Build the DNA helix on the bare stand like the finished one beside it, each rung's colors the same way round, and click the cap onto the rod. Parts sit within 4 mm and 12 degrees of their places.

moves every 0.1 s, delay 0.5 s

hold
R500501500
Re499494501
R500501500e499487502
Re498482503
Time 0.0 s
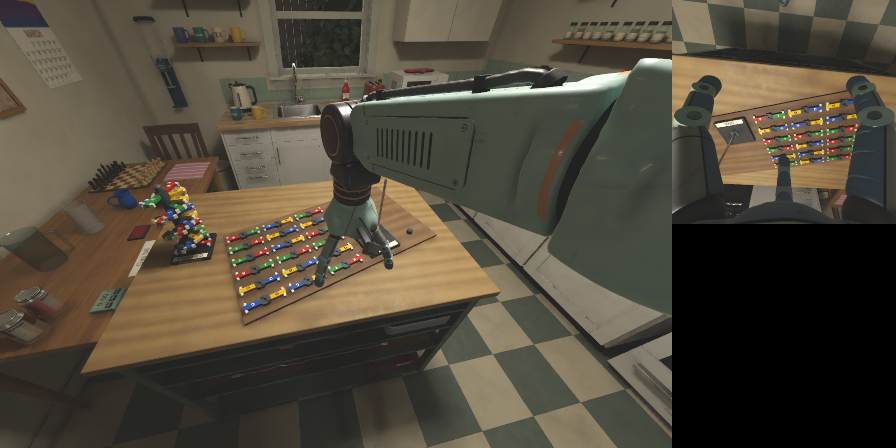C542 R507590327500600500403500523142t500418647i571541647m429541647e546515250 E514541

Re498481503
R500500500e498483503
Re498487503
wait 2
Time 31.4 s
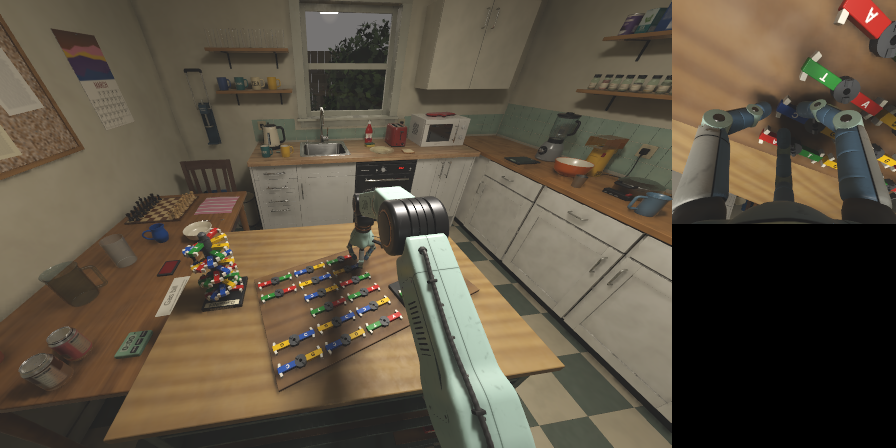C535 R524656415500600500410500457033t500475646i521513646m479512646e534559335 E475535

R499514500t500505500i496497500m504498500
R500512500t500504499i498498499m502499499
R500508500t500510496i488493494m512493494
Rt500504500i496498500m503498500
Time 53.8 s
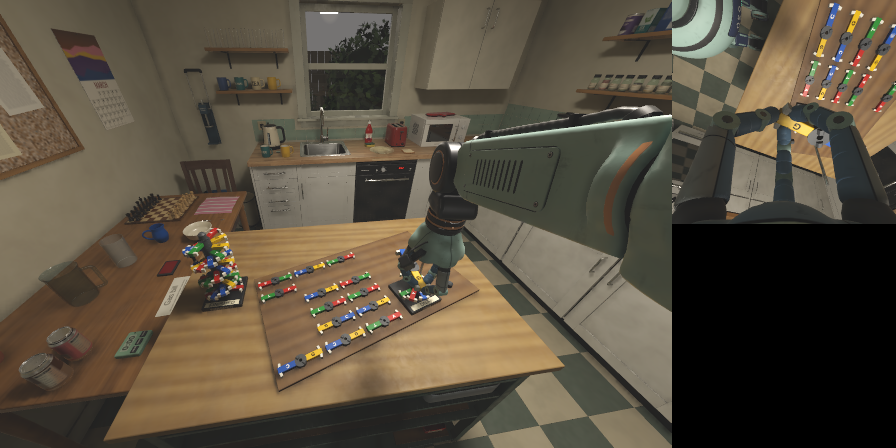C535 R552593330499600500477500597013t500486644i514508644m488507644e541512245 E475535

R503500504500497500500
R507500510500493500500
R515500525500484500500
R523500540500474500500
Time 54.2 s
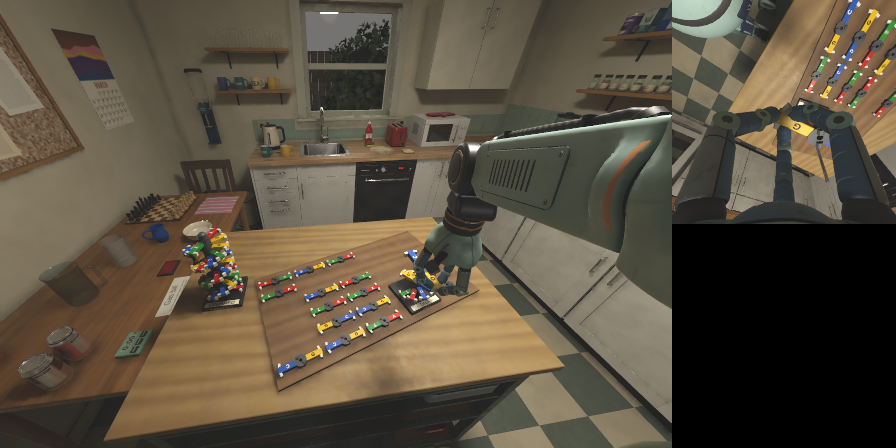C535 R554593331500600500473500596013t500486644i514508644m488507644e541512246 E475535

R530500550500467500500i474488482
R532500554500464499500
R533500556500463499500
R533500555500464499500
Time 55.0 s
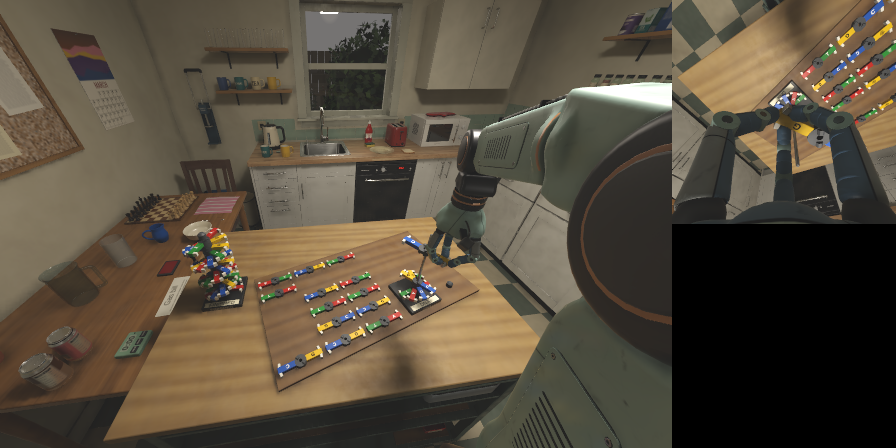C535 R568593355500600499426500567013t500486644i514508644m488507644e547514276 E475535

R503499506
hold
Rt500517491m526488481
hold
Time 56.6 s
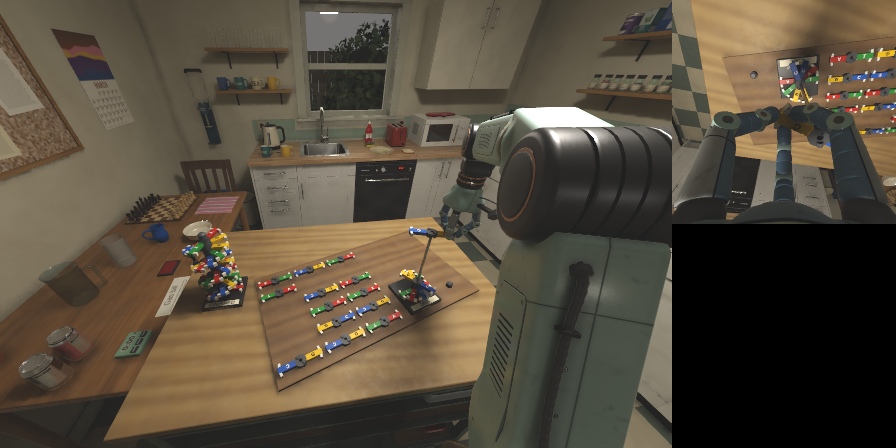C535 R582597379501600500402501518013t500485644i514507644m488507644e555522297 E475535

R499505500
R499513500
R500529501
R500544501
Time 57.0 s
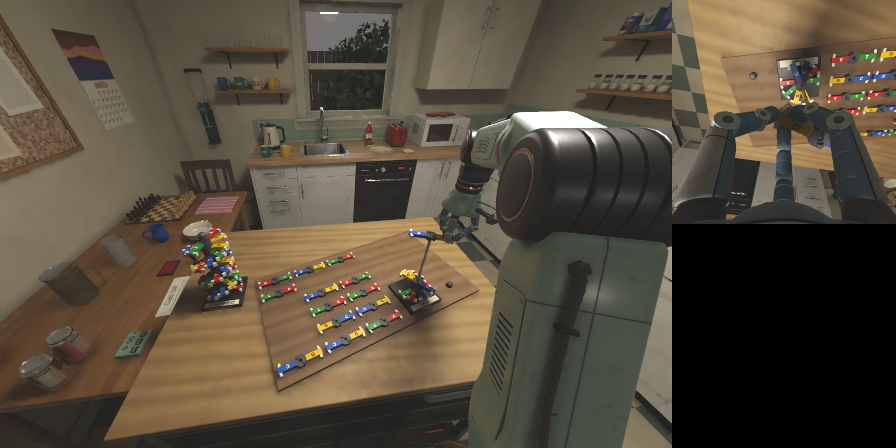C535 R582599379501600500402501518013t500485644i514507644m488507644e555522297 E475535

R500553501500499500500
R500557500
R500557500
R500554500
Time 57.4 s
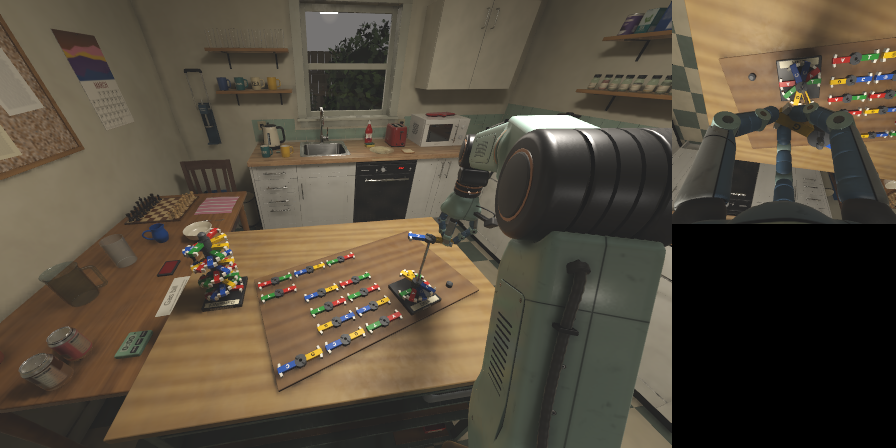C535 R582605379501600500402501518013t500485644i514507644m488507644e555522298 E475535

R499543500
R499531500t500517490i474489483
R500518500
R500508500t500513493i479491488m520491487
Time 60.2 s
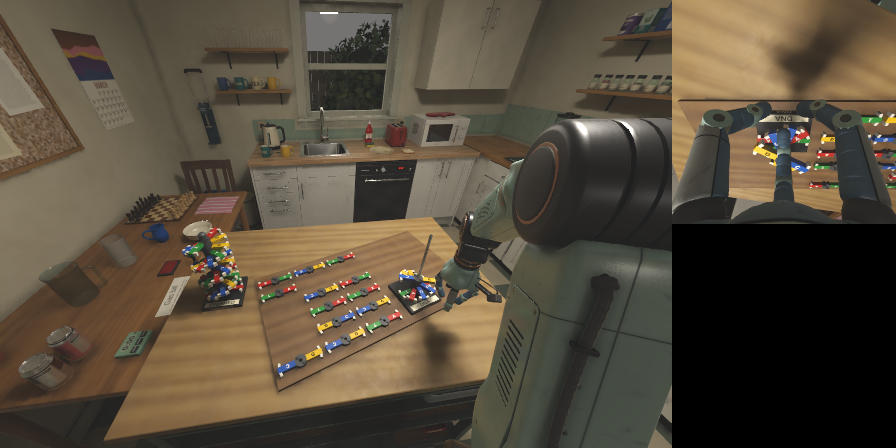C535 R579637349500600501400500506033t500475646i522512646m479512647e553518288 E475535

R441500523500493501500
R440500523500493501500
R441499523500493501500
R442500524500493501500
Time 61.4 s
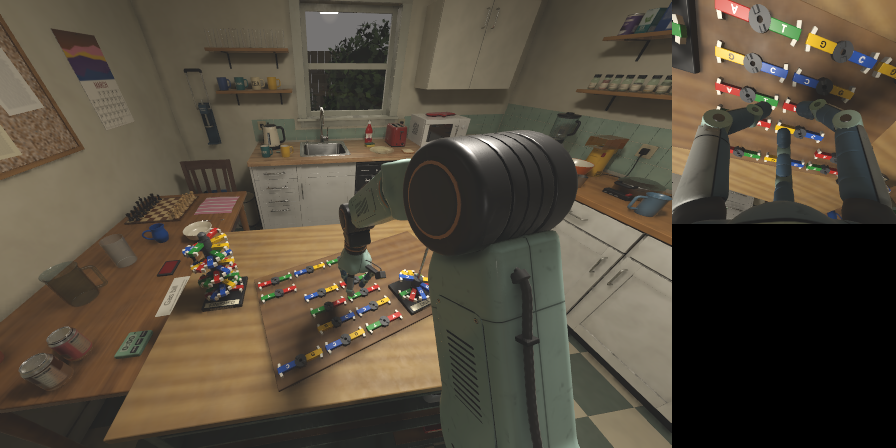C535 R507637369501600500403501474033t500475646i522512646m479512647e530525300 E475535

R447522521500494501500
R459535517501495501500
R472541511501497501500
R486533506
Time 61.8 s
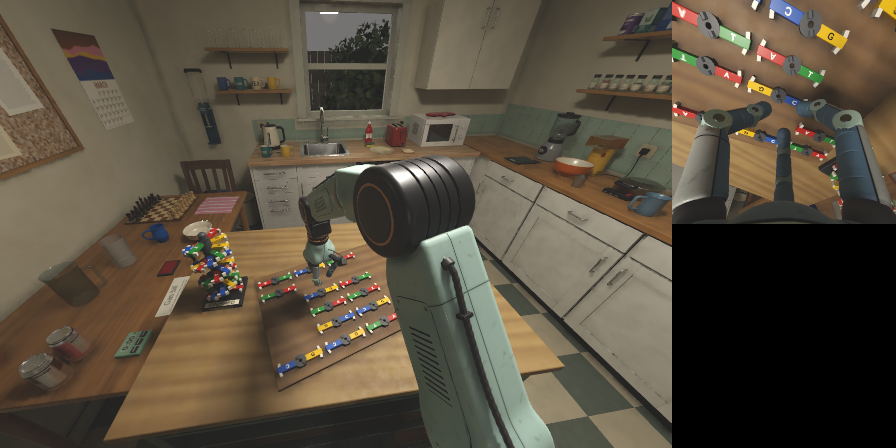C535 R481637378501600500407501464033t500475646i522512646m479512647e518535310 E475535

R496520502
R500509501
R501503500
hold
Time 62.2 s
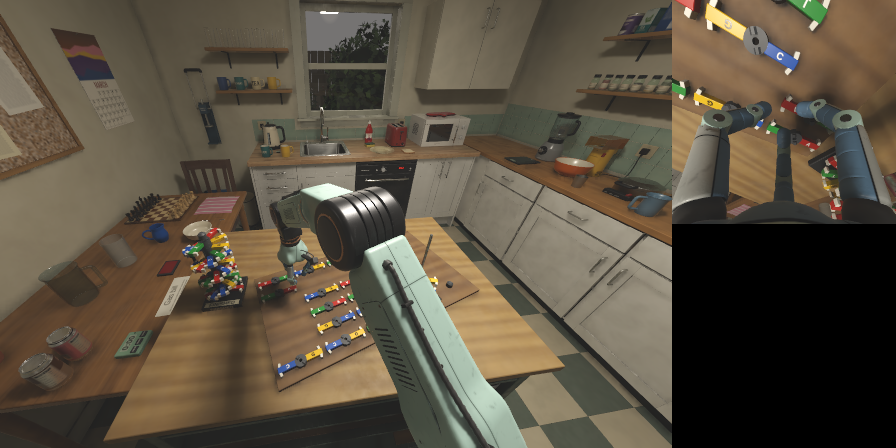C535 R463651385501600500410501457033t500475646i522512646m479512647e507550319 E475535

hold
R500503499
R499506499
R499511499
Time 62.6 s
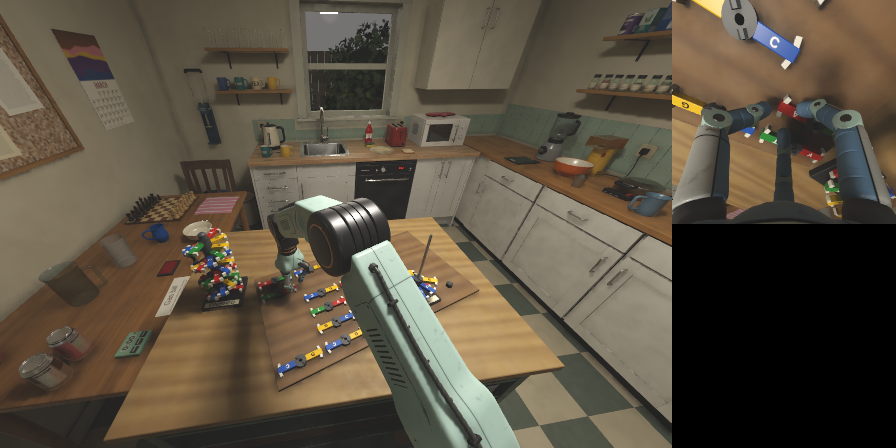C535 R462656385500600500409500458033t500475646i522512646m479512647e505553320 E475535

R499515500t500505500i495497500m505498500
R499513500t500511500i491495500
R500508500i491495500m505497500
Rt500505500i495497500m505497500
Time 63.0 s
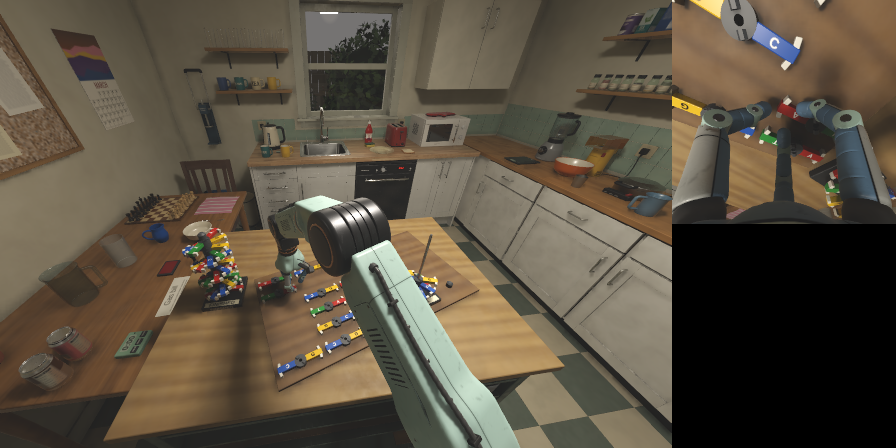C535 R462657385500600500409500458033t500475646i522512646m479512647e505553321 E475535

Rt500499500i500499500m505497500
Rt500507497i491494495m510494495
R500500500t500514493i482490489m516490490
R500496500t500512494i485493492m512493492
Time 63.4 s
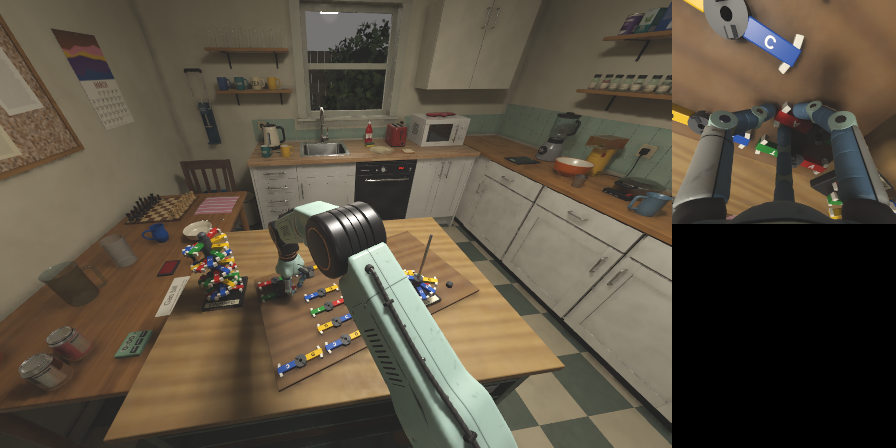C535 R462662385500600500409500458019t500484647i515509647m483510647e504556322 E475535

R500488500t500510495i488494493m510494494
R501473500t500509496i489493494
R503458499500503500500
R513446498500512500500i488492493m511493494
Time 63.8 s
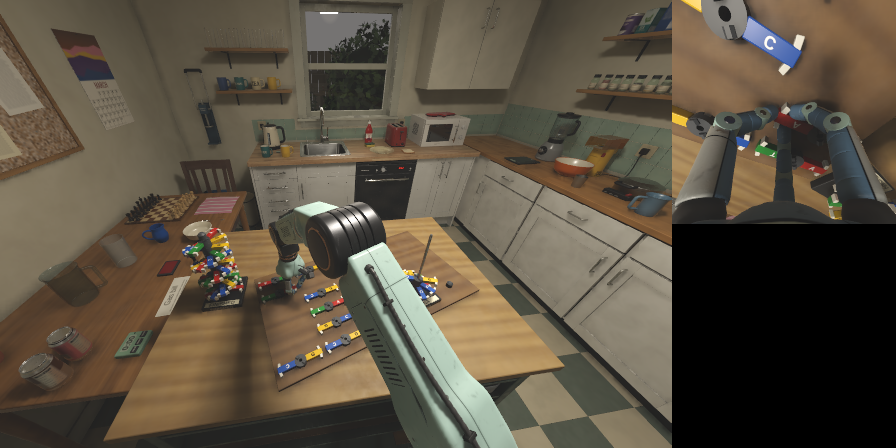C535 R462662385500600500409500458015t500485646i514507646m486508647e504556322 E475535

R525440497500523500500
R537442496500534500500t500510495i487492492m513492493
R545443495499542500500t500512494i485491491m514491491
R548444494499545500500t500513493i484490490m516491490
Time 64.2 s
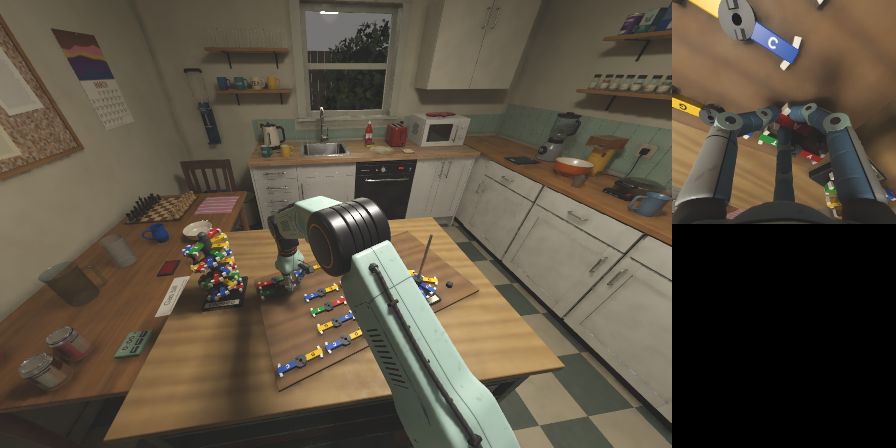C535 R462652385500600500409500459015t500485646i513508646m486509646e506551319 E475535

R549444494500546500500
R550445495500547500500t500513493i483489489m516491490
R551446495499549500500t500514493i482489489m516490490
R552455494499550500500m517489490
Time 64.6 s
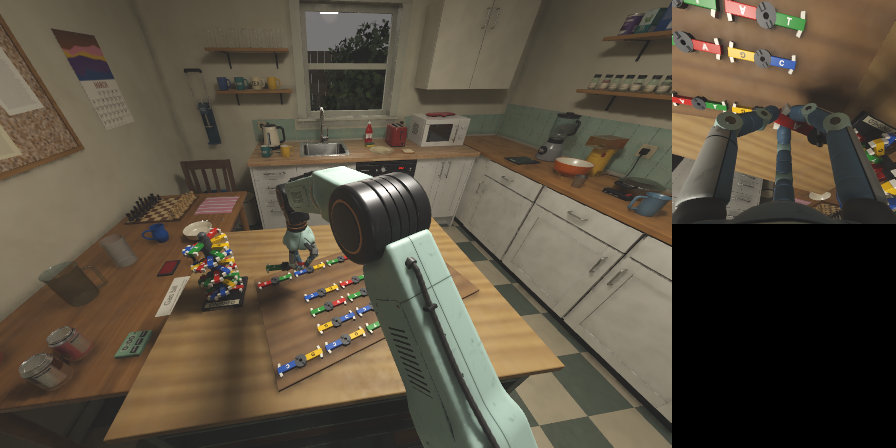C535 R477626383500600501400500505015t500485646i513507646m486508646e517536310 E475535

R552469494499550500500i482488488
R554482495499551499500
R553494495500549499500
R552499495500550500500
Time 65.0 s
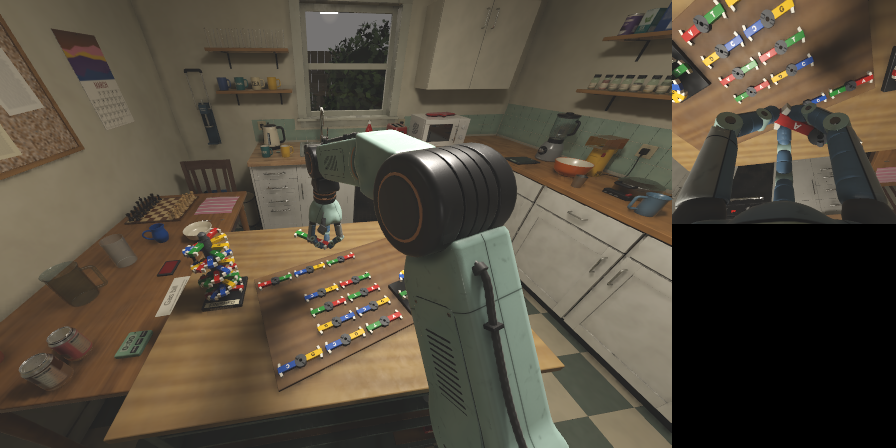C535 R498602382499600501427499568014t500486646i513507646m486508646e529525300 E475535

R552500494500550500500
R553500494500550499500
R552500494500550499500
R548500495500546500500
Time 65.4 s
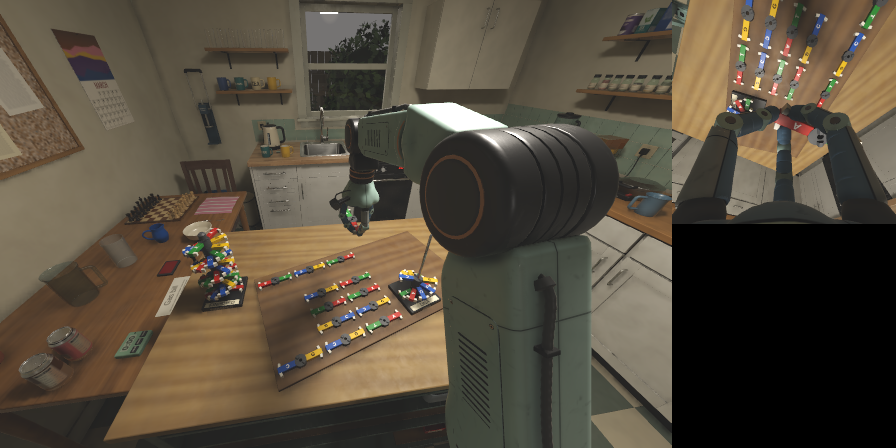C535 R521593379500600500493500600014t500486646i513507646m486508646e538520294 E475535

R541500496500540500500
R528500497500527499500
R515500499500515499500
R506500500500506499500
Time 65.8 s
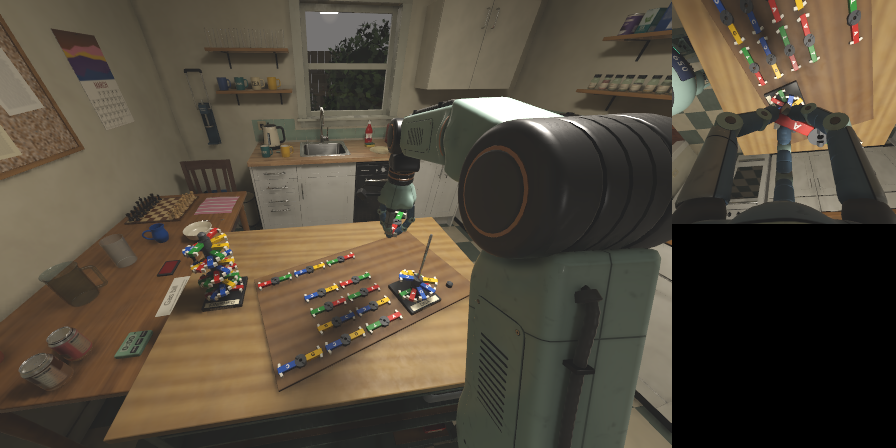C535 R544593377500600500564500577014t500486646i513507646m486508646e544518290 E475535

hold
hold
hold
R499500499
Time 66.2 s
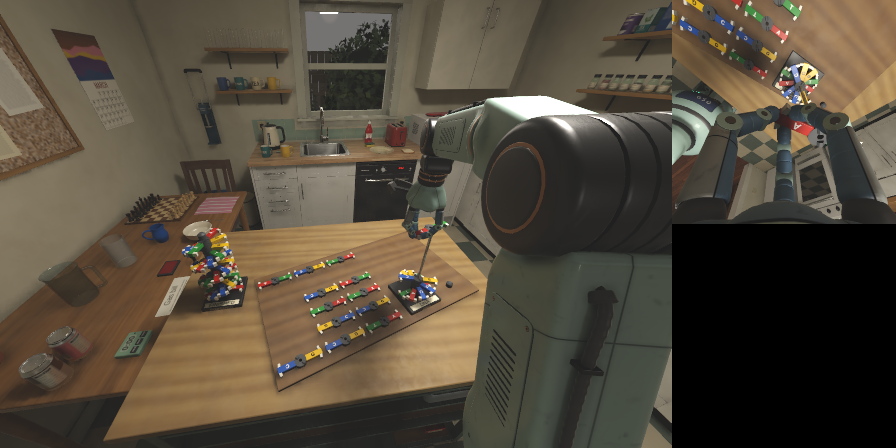C535 R557593376499600500590500544014t500486646i513507646m486508646e547518290 E475535

R499501499500501500500
R499504500i483489489m516489490
R499508500
R500511500
R500512500
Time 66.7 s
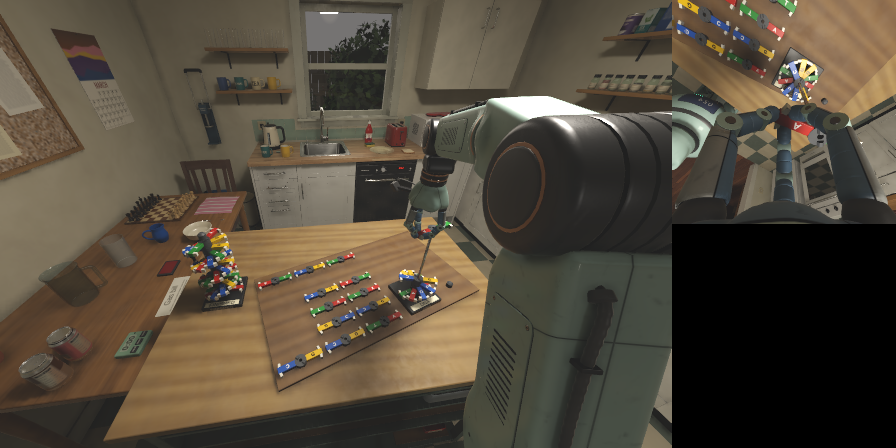C535 R558593376500600500590500543014t500486646i513507646m486508646e547518289 E475535

R500510500
R500506500
R500502500
hold
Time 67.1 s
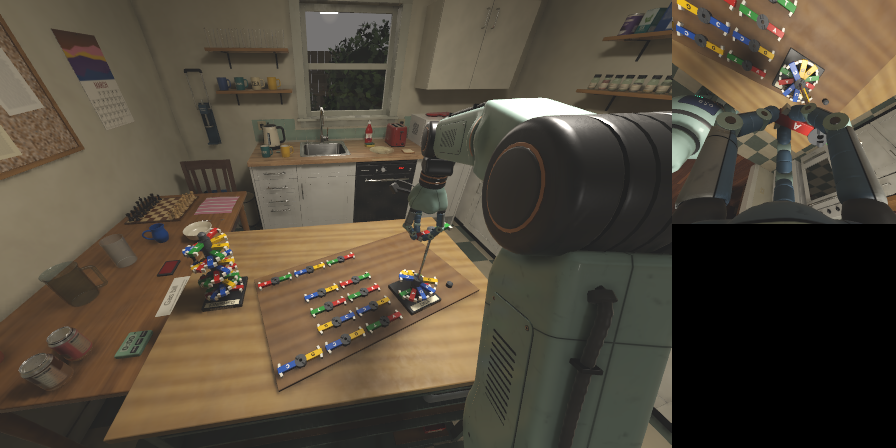C535 R557595375500600500591500542014t500486646i513507646m486508646e547518290 E475535

R500500500
hold
R500501500
R500504500
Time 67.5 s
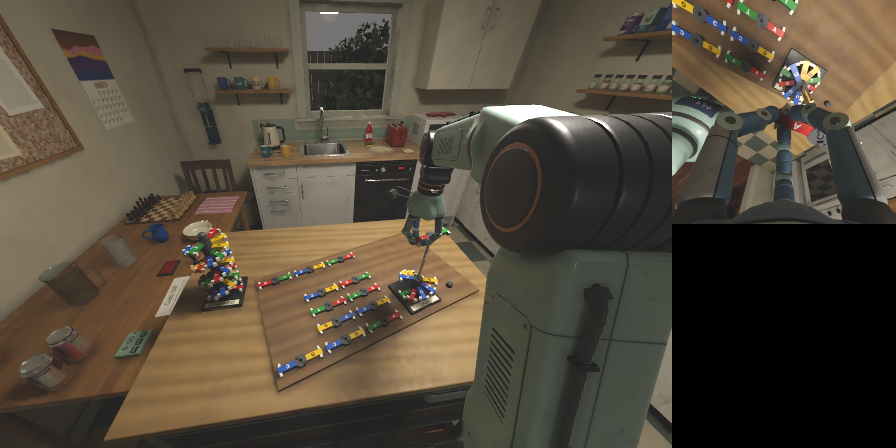C535 R557599376500600500591500542014t500486646i513507646m486508646e547519290 E475535

R500511500
R500526500
R500541501
R500550501
R500554500
R500555500t501514492i483488489
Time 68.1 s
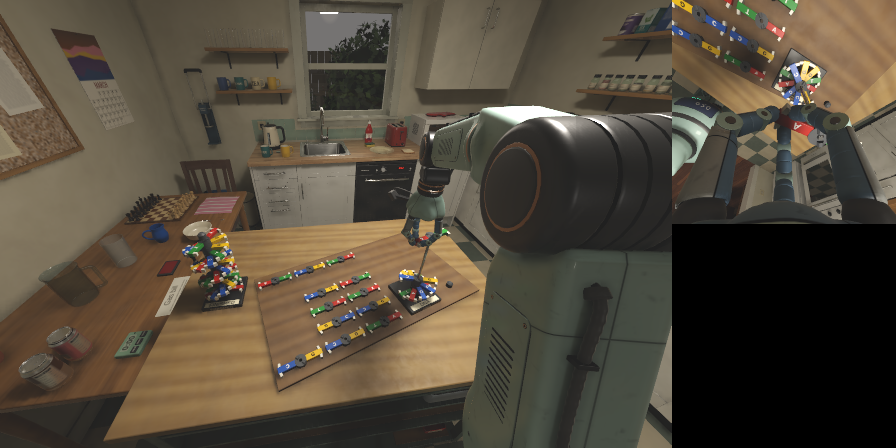C535 R557600376500600500591500542014t500486646i513507646m486508646e547519291 E475535

R500550500
R500539500
R500528500
R500515500t501516492i482487488m517489489
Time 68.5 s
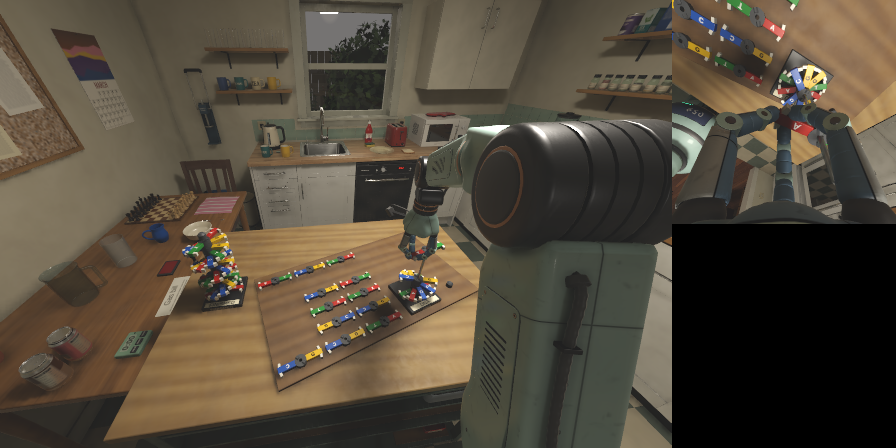C535 R557619376500600500591500542014t500486646i513507646m486508646e547522297 E475535

R500507500t501510495i488491493m511493494
R500503500t500504498i496497498m504497498
Rt500499500i501501500m499500500
R500499500t500497500i503502500m497502500
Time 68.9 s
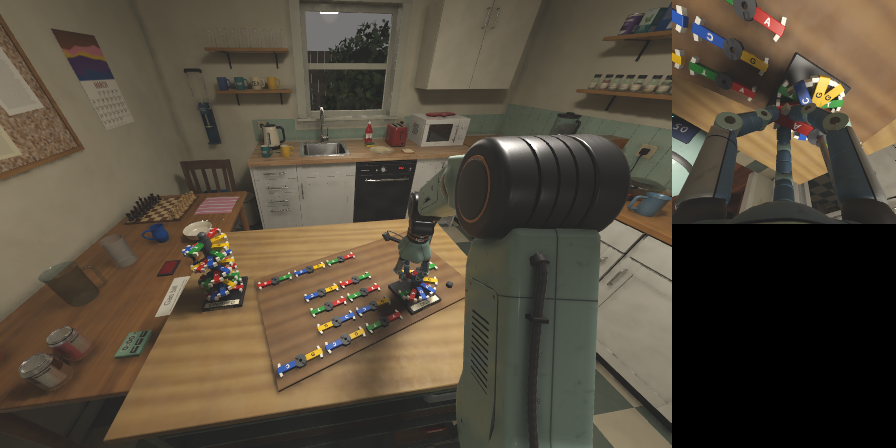C535 R557638376500600500591500542014t500485646i513507646m486508646e548526305 E475535

R500497500t500496500i504502500m496502500
Rt500492500i508505500m493504500
Rm495503500
Ri504503500
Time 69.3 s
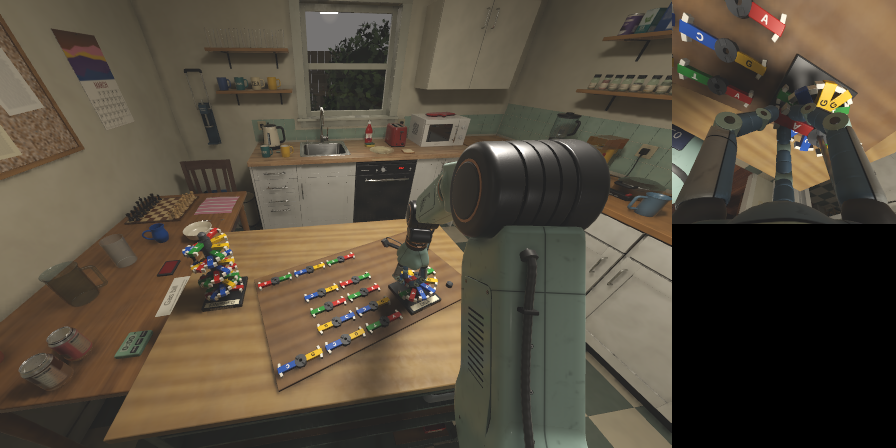C535 R557642376500600500591500542016t500484646i513507646m485508646e548527306 E475535

hold
R500499500
R500495500m500500501
R499489500
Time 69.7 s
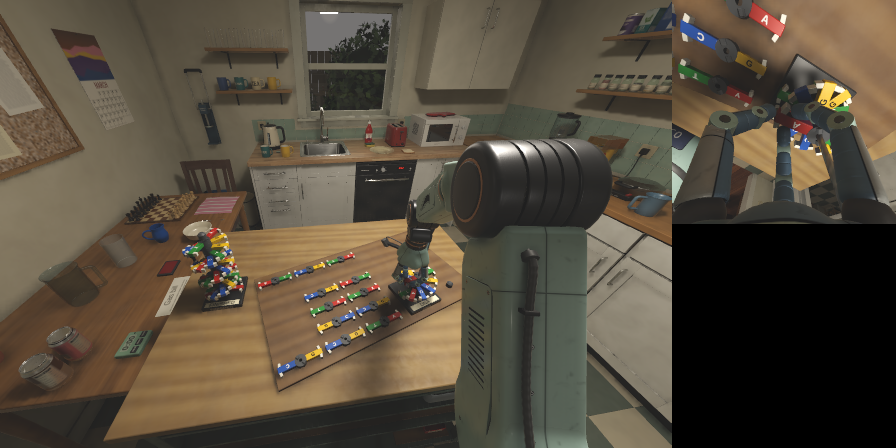C535 R557641376500600500591500542029t500478646i519511646m480511646e548526305 E475535

R496484499
R490483497
R470490491
R449497486
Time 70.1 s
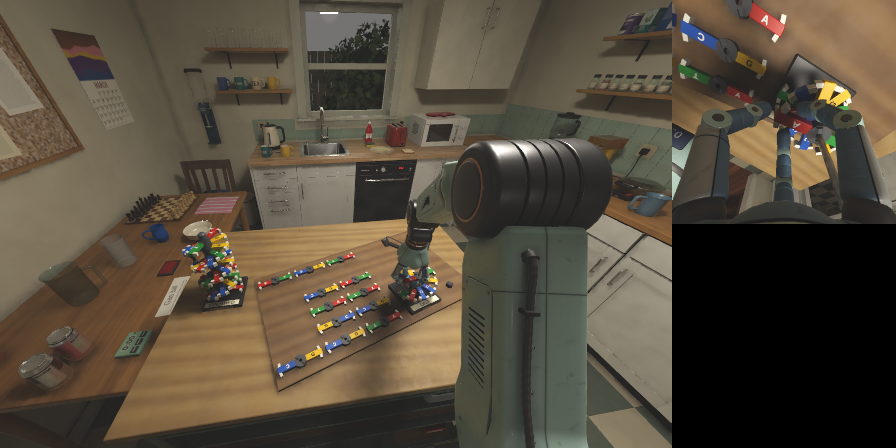C535 R557640376500600500591500542034t500475646i522512646m478512646e548526305 E475535

R438499486
R435500487500499500500
R437500489
R437500489
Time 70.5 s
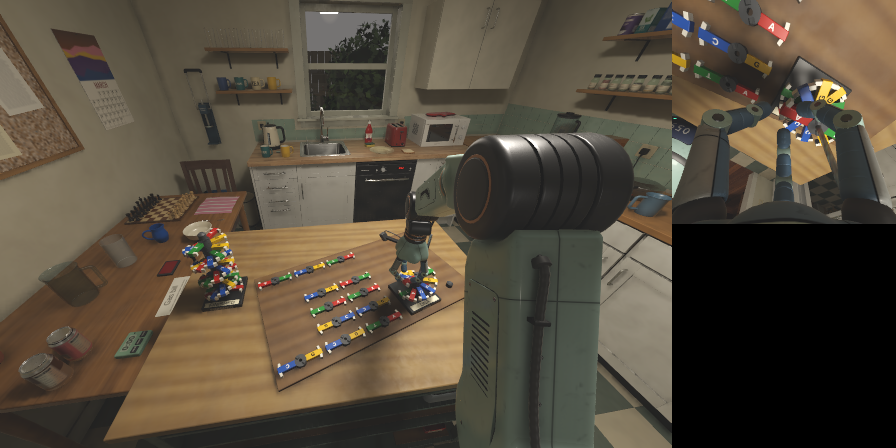C535 R551634374500600500591500542034t500475646i522513646m478512647e545523300 E475535

R437501490
R436505490
R437516490
R442529491500499501500
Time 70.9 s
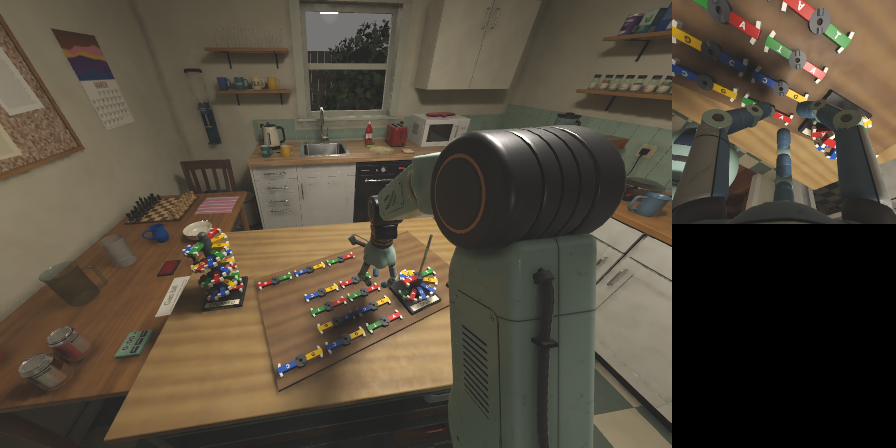C535 R524634368501600500591499542034t500475646i522513646m478512647e537522296 E475535

R454542493
R469547496
R484536498
R495520499
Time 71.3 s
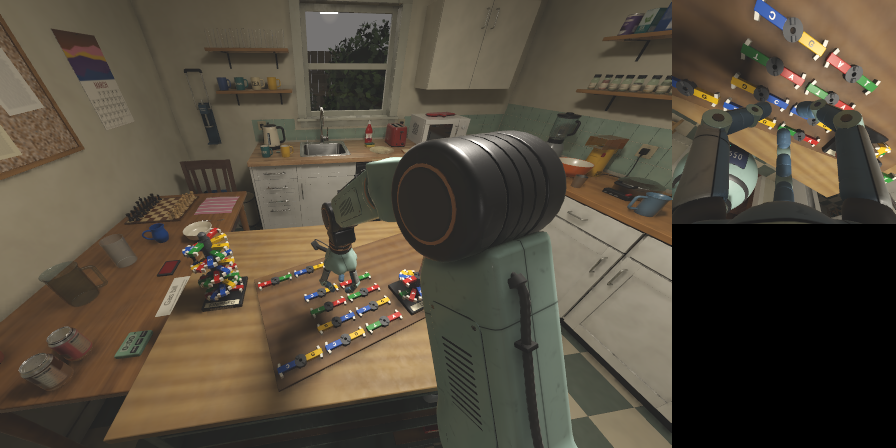C535 R497637363501600500591499542034t500475646i522513646m478512647e527524298 E475535

R500509499
R501503500500500501500
hold
hold
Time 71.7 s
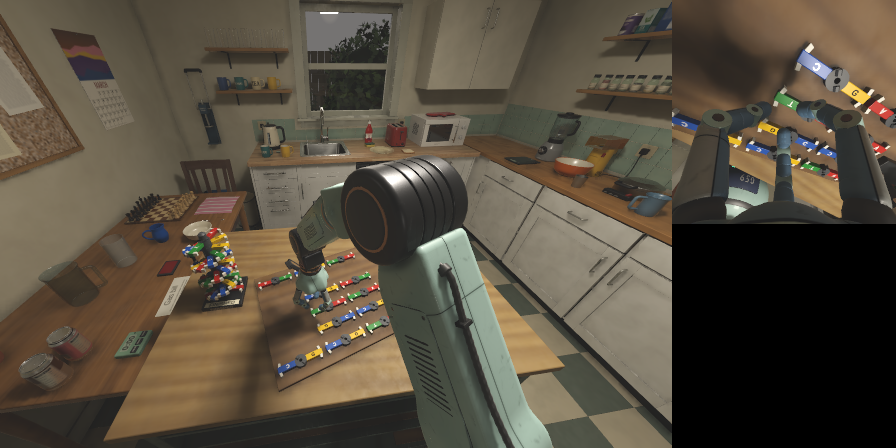C535 R482654360501600500590499543034t500475646i522513646m478512647e517532305 E475535

R500503500
R500506501
R500512501
R500515501t500505501i496498501m505497500
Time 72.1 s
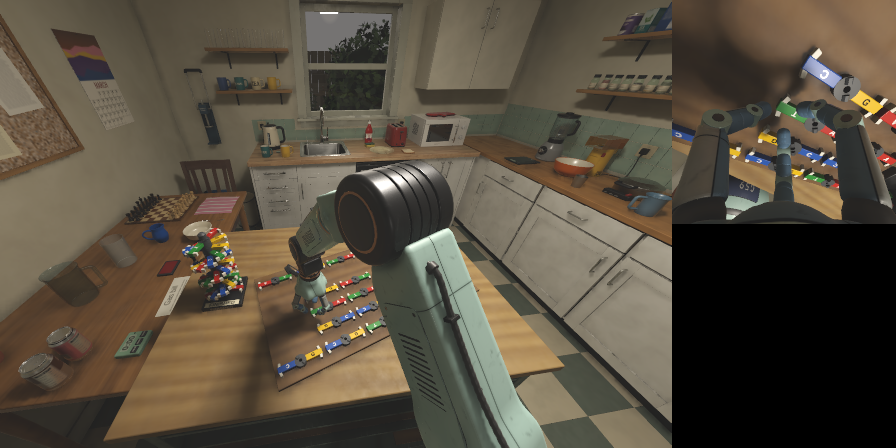C535 R482656360500600500590500543034t500475646i522513646m478512647e516533306 E475535

R500513500t500511501i491495501
R500508500t500510500i491495500m506497499
Ri495497500m506497500
Rt500501499i498499499m502499499
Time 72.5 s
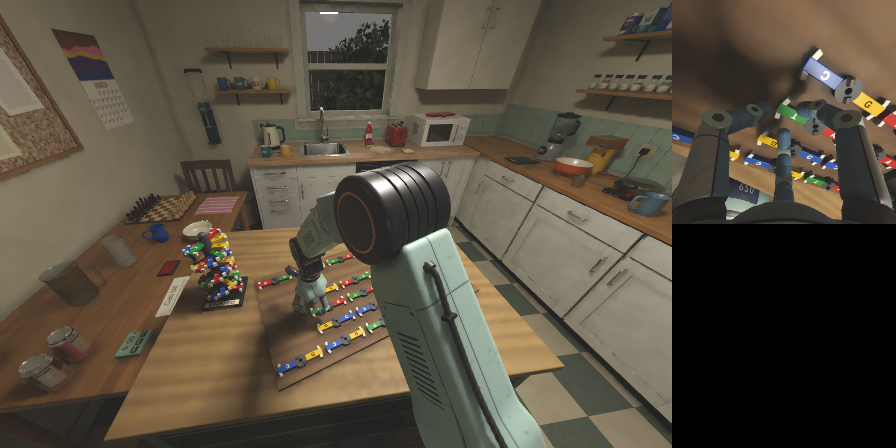C535 R482659361500600500590500543034t500475646i522513646m478512647e516535308 E475535

Rt500506497i493495496m507496496
Rt500511495i487492492m511493493
R500496500t500513494i484490491m515491492
R501489500t500516492i481489488m518489489
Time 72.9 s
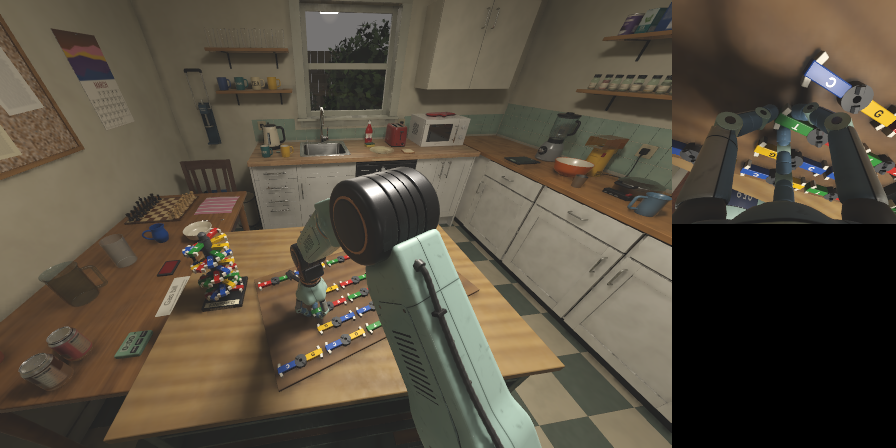C535 R482662361500600500590500543018t500484647i515509647m484509647e514536309 E475535

R501474500t500515492
R504459500i483489489m517490490
R515447501500497500500m516490490
R527443502500494500500
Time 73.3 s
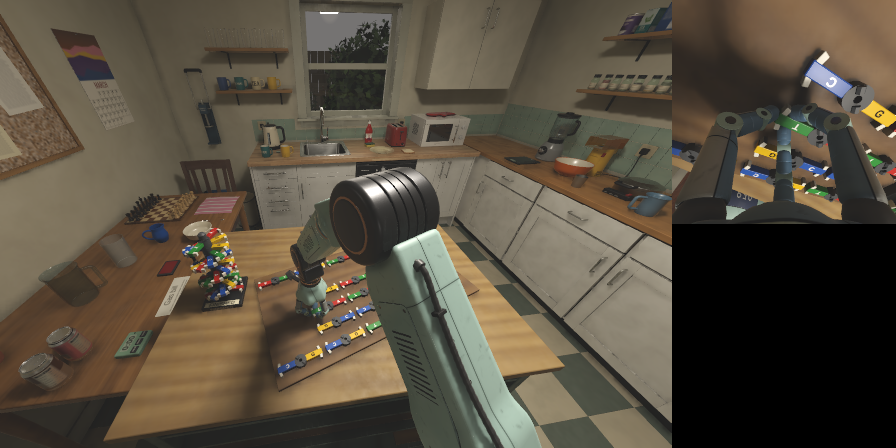C535 R482662361500600500590500543015t500486646i513508646m485508646e515536309 E475535

R540443504500491500500
R549446505499489499500
R552449505499489499500
R553448506500488499500
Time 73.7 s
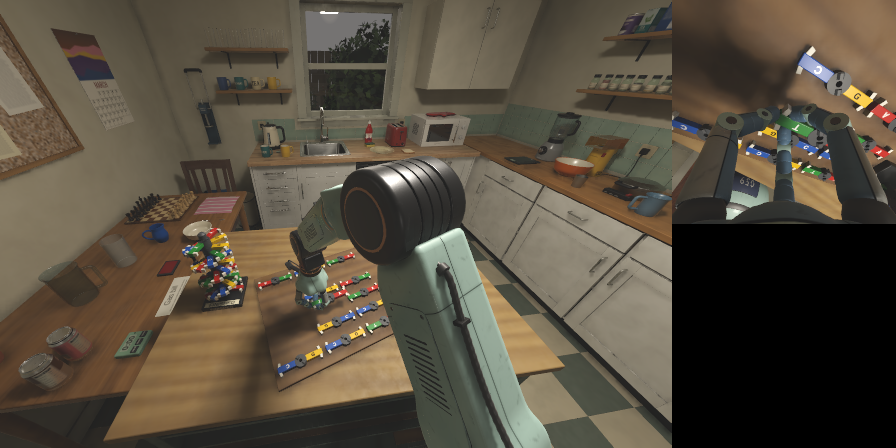C535 R485646361500600500590500545014t500486646i513508646m486508646e521529302 E475535

R554449505500488499500
R555450505499488499500
R556453506499487499500
R558459507500487499500
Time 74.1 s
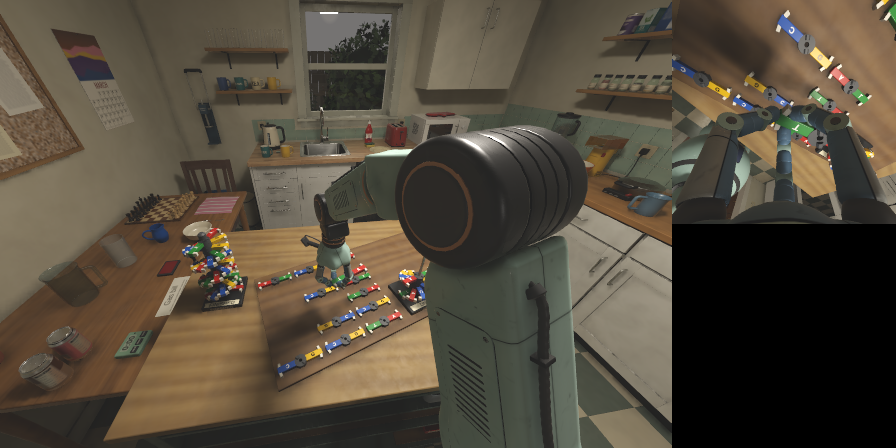C535 R504622363499600500582500557014t500486646i513508646m486508646e533520290 E475535

R561472507500487499500
R561486507500486498500
R558496507499487498500
R551500506499489499500
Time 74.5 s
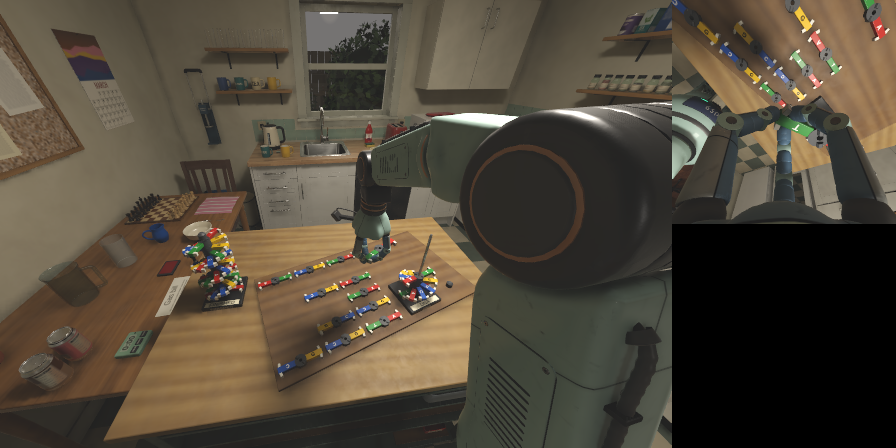C535 R527601366499600500570501571014t500486646i513508646m486508646e540516282 E475535

R535501505500492499500t500514493i484488490m515489491
R518501503500496499500
R506500501
hold
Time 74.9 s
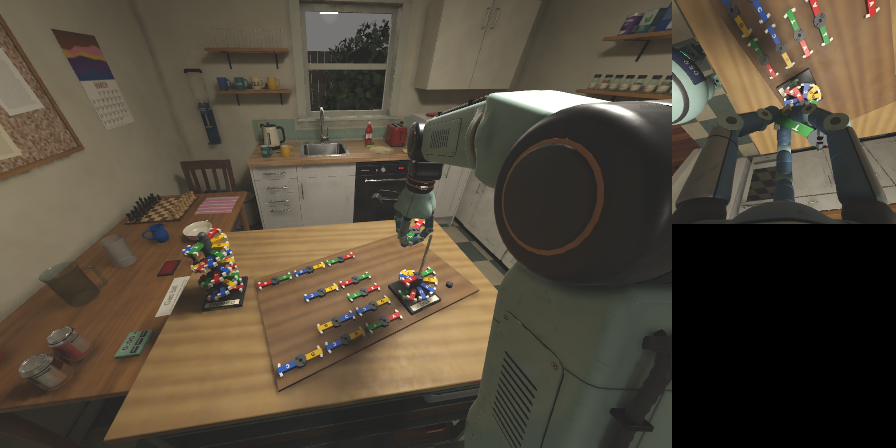C535 R553593369499600500555500584014t500486646i513508646m486508646e545516282 E475535

hold
R500501500500499499500
R500502500
R500506500500499500500
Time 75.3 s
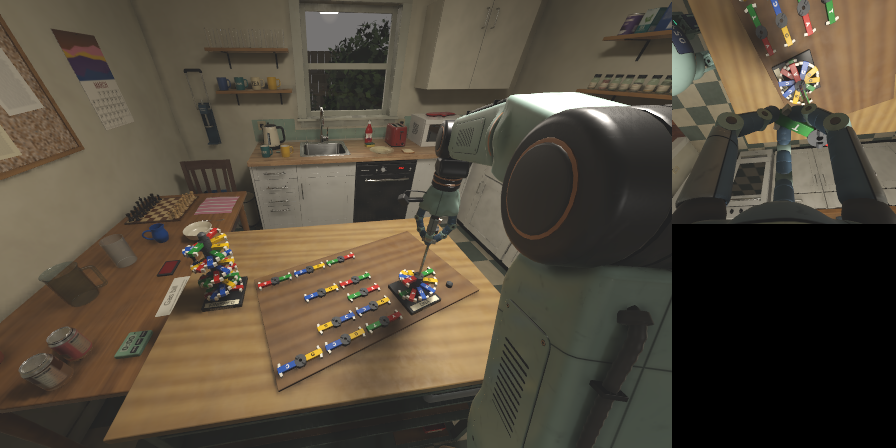C535 R563593370500600500548500588014t500486646i513508646m486508646e547516285 E475535

R501509500t500513493i485489490
R501512500
R500512500
R500510500t500514492
